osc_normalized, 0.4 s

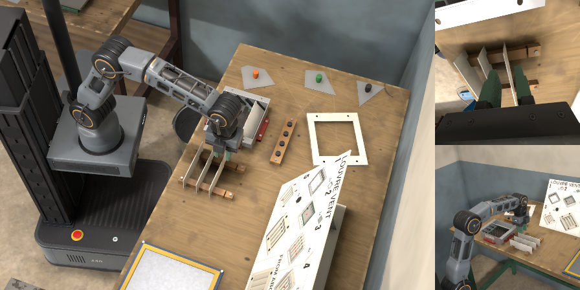R 499 -172 82, 1 0 -100, 96 -26 1, 24. Base. Camera 566 -1068 1386, -6 57 -82, 99 11 1

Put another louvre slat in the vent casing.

[-0.004, -0.012, 0.002, 0.003, 0.008, 0.004, 0.49, 0.000, 0.000, 0.000]
